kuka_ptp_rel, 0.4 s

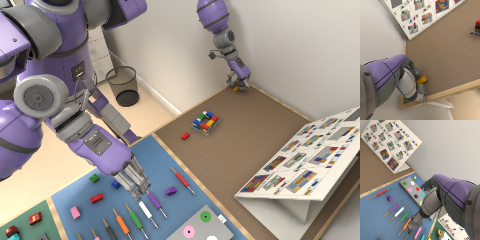R joints 70 62 -34 143 -129 97 -120, 419 -206 225, 0 0 -100, 100 0 0, 96, tips 15 -12 123, 21 106 124, 4 106 125, -13 107 122. L joints -38 109 15 93 -162 2 -97, 462 441 10, 0 1 -100, -98 18 0, 17, tips 17 -25 106, 17 -69 108, 6 -43 74, -10 -40 66. Torso joints 402. Base. Camera 658 -331 655, -37 55 -75, 85 52 -4

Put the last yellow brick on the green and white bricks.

L: PTP_REL {A1 -1.87, A2 -0.14, A3 1.60, A4 -0.97, A5 -0.31, A6 -1.15, A7 -0.25}
L: GRIP(16.7)
L: SET_thumb({thumb_x 0.0, thumb_y -1.6, thumb_z -0.3})
L: SET_index({index_x -0.5, index_y 1.3, index_z 0.5})
